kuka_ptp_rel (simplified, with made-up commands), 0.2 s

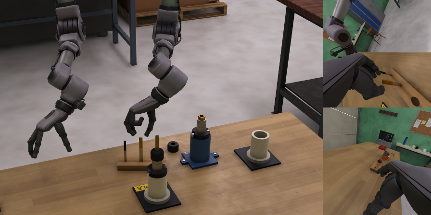R joints 10 -11 76 133 53 -97, 562 -152 124, 36 9 -93, 49 -86 10, 96, tips 15 -12 123, 26 105 124, 5 106 125, -16 106 122, -40 102 103. L joints 6 -5 90 35 -86 -103, 449 128 141, 29 -5 -96, 14 99 -1, 29, tips 15 -25 124, 22 -68 125, 5 -69 125, -11 -40 66, -27 -37 60. Torso joints 743. Camera 2002 294 1112, -87 -5 -49, -6 100 0

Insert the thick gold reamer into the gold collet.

L: PTP_REL {A1 0.38, A2 0.19, A3 -3.28, A4 0.35, A5 2.39, A6 -1.67}
L: GRIP(24.4)
L: SET_thumb({thumb_x 0.0, thumb_y -4.1, thumb_z 0.0})
L: SET_index({index_x 0.0, index_y 0.3, index_z -0.1})
L: SET_middle({middle_x 0.0, middle_y 1.7, middle_z -0.1})
L: SET_little({little_x 0.0, little_y 0.0, little_z -1.1})
